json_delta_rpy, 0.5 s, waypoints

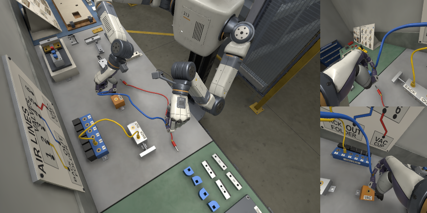R 634 -98 145, 16 20 -97, 86 -50 4, 3, tips 18 34 107, 19 57 109, 6 46 63, -10 42 56, -22 42 51. L 605 234 206, 41 0 -91, -63 -73 -28, 2, tips 18 -34 107, 19 -57 109, 7 -45 63, -10 -42 56, -22 -41 51. Base. Camera 854 380 842, -41 -31 -86, -65 76 4

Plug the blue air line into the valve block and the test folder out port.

{"right": {"position": {"x": 142.0, "y": 31.1, "z": -17.0}, "rotation": {"roll": 22.6, "pitch": -10.5, "yaw": -5.1}, "grip": 0.00, "thumb": {"thumb_x": 2.9, "thumb_y": 22.5, "thumb_z": -15.6}, "index": {"index_x": 4.9, "index_y": -21.9, "index_z": -16.9}, "middle": {"middle_x": 0.0, "middle_y": -0.4, "middle_z": 0.4}, "ring": {"ring_x": -0.1, "ring_y": 0.2, "ring_z": -0.1}, "little": {"little_x": 0.5, "little_y": -0.5, "little_z": 0.3}}, "left": {"position": {"x": 42.7, "y": -84.8, "z": -53.7}, "rotation": {"roll": -25.8, "pitch": -6.8, "yaw": 20.7}, "grip": 0.00, "thumb": {"thumb_x": 2.7, "thumb_y": -22.9, "thumb_z": -14.9}, "index": {"index_x": 4.4, "index_y": 22.6, "index_z": -16.9}, "middle": {"middle_x": 0.0, "middle_y": 0.0, "middle_z": -0.1}, "ring": {"ring_x": -0.5, "ring_y": 0.5, "ring_z": 0.5}, "little": {"little_x": 0.6, "little_y": 0.4, "little_z": 0.3}}, "base": {"forward": 0.0, "left": 0.1, "turn_left": 0.0}}
